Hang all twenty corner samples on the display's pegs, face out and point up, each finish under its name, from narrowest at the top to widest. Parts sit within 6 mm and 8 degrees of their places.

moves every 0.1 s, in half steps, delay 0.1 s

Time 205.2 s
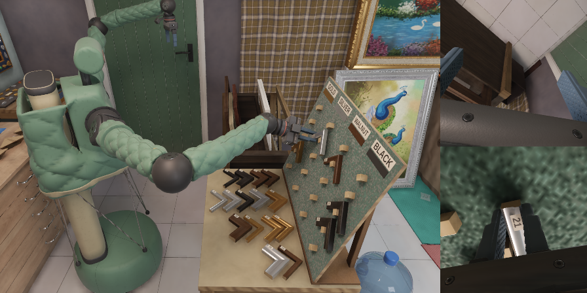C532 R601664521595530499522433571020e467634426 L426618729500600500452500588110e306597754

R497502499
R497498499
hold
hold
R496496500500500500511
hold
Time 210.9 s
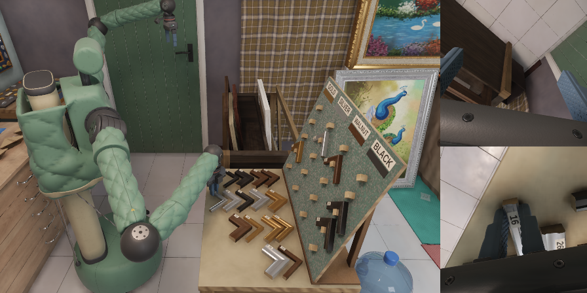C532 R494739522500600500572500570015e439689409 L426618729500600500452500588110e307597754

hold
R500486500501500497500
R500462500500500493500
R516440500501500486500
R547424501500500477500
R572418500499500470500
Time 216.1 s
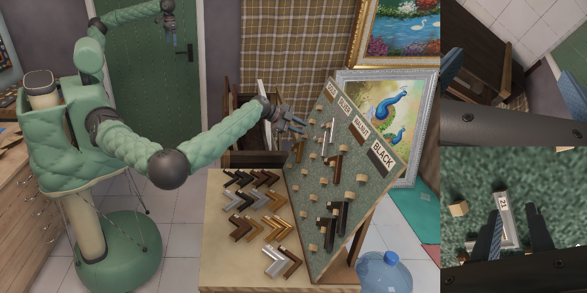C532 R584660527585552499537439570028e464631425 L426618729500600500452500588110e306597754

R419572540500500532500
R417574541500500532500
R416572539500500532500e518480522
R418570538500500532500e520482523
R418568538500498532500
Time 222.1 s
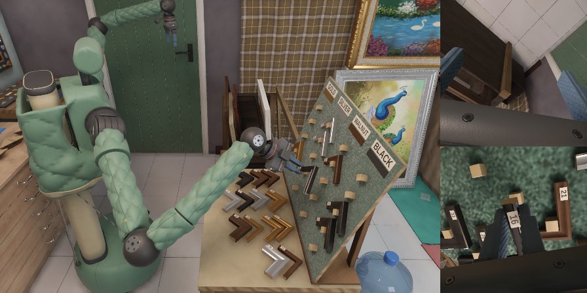C532 R578664467584554500539440570015e439699412 L426618729500600500452500588110e307597754

R550438422500502477500
R551438424499500478500
R550440427499500478500
R548442428500500477500e512482500
R542452441500500479500
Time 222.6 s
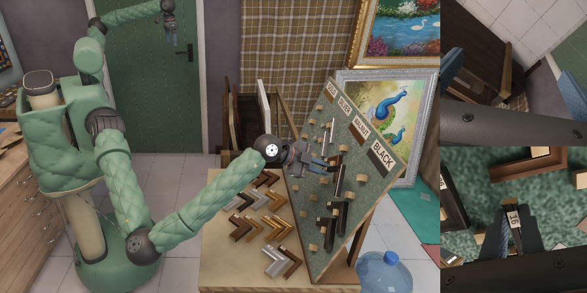C532 R592649446594535499526434570015e441697412 L426618729500600500452500588110e307597754

R531466461499502487500
R513480483500502493500
hold
hold
R497496502
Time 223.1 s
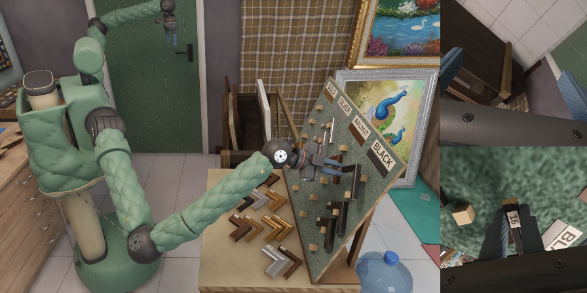C532 R597645441596529499522432570015e442696412 L426618729500600500452500588110e306597754

hold
hold
R497496502
hold
hold
R497494502
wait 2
R514502501
R532508500
R537508499
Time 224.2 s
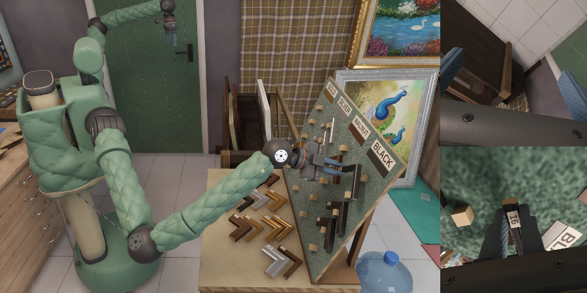C532 R600646441596529499522432570015e443693412 L426618729500600500452500588110e306597754

R529504502499500498500
R516504500
R503506501
R498502501
hold
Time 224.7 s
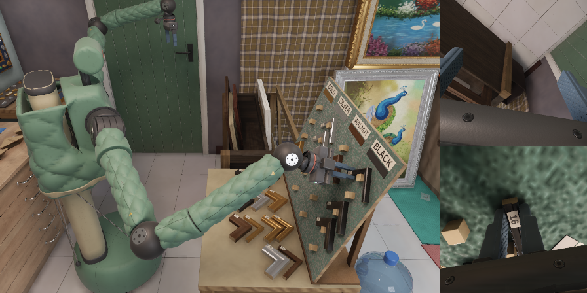C532 R606649441596529499521432570015e445691412 L426618729500600500452500588110e306597754

hold
R496496500
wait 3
R496494500
hold
hold
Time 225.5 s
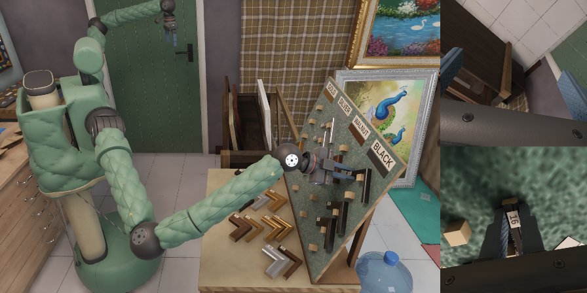C532 R605649441596529499521432570015e445691412 L426618729500600500452500588110e306597754

R497496499500500500523
hold
hold
R497494502
R492494502
R473490502500500504500
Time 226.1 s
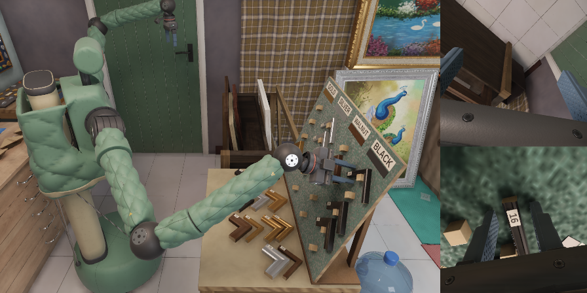C532 R605649441596529499522432570038e445691412 L426618729500600500452500588110e306597754

R452490505499500510500e491506496
R432508523499500519500e483514494
R421532543501500525500e482522497
R420550558500500528500e485518497
R424562565500500528500e485514497
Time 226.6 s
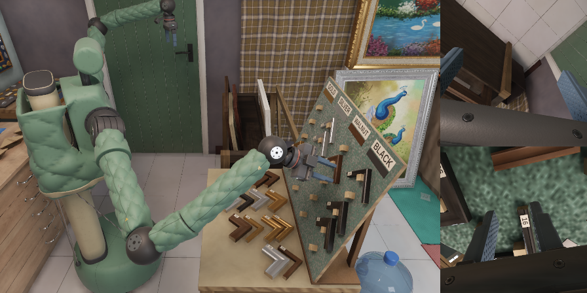C532 R588655449589546498533437570038e440697412 L426618729500600500452500588110e306597754

R430564566500500528500e489508497
R428566567501500530500e492504498
R429566565501498530500e494498497
R428564567501498530500
R426566568499500531500
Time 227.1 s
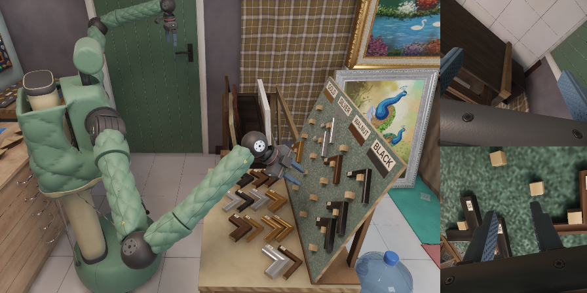C532 R569673467574567499548448570038e436701411 L426618729500600500452500588110e307597754

R428564567499500531500
R427562566501498530500e500486496
R425564567501498530500
R425562567501500530500
R426562568501500530500
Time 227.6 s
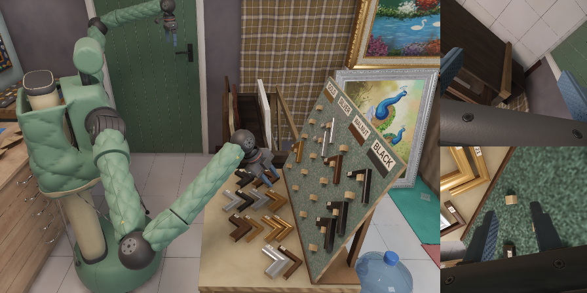C532 R549692485553585499561463570038e435700410 L426618729500600500452500588110e307597754

R424562568501500530500e512474497
R424562568501500530500e514470496
R424560565501498530500e518468499
R424558565501498530500e523460500
R423560566501500530500
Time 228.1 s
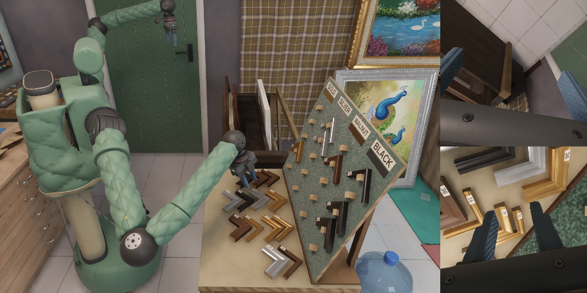C532 R529709503528596499568480571038e438694410 L426618729500600500452500588110e307597754

R424558565500500528500
R424560565501500530500
R426558564503500529500
R441548550501500522500
R459536533501500518500
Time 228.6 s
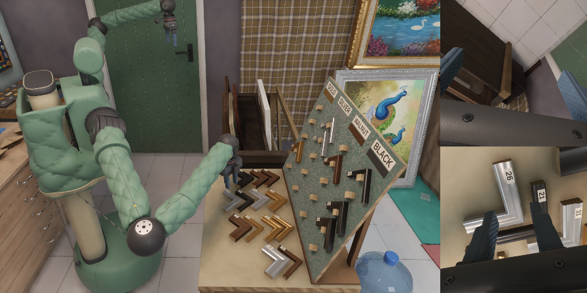C532 R512724518506600499571496571038e444685410 L426618729500600500452500588110e307597754

R479518515
R493504504
hold
hold
hold
hold
